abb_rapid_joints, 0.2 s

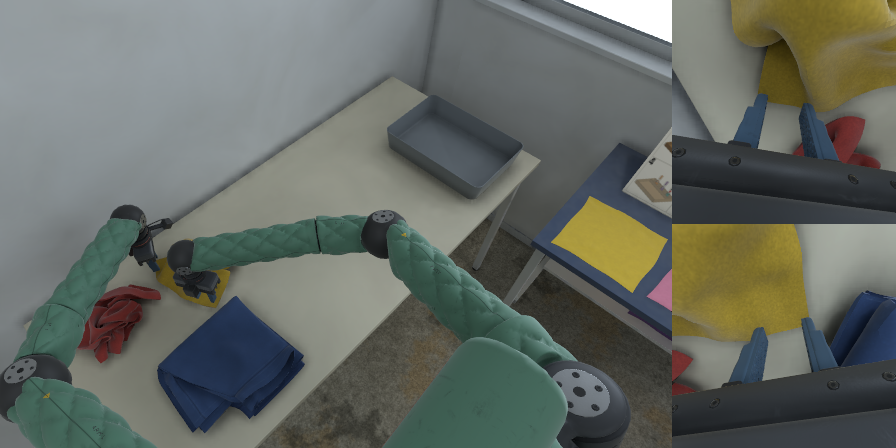R joints 72 2 -90 72 73 -83 112, 791 238 42, 0 0 -100, -66 -75 0, 38. L joints 79 36 -97 63 88 -73 -66, 970 346 41, 0 0 -100, -100 7 0, 36. Torso joints 724. Base. Camera 82 152 1219, 53 -25 -81, -43 -90 -1
T_ROB_R: MoveAbsJ [72.0,1.7,-90.3,71.8,72.7,-83.4,112.1], vmax, fine, tool0;
T_ROB_R: g_MoveTo 37.6;
T_ROB_L: MoveAbsJ [79.0,36.5,-97.1,63.4,87.8,-73.5,-66.3], vmax, fine, tool0;
T_ROB_L: g_MoveTo 35.5;
Set_torso [724.1];
Set_base [0.0,0.0,0.0];

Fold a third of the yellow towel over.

T_ROB_R: MoveAbsJ [70.8,1.5,-90.7,70.8,71.6,-82.3,111.6], vmax, fine, tool0;
T_ROB_L: MoveAbsJ [77.6,35.8,-96.9,62.1,87.2,-72.3,-66.8], vmax, fine, tool0;
Set_base [0.0,-0.1,0.0];
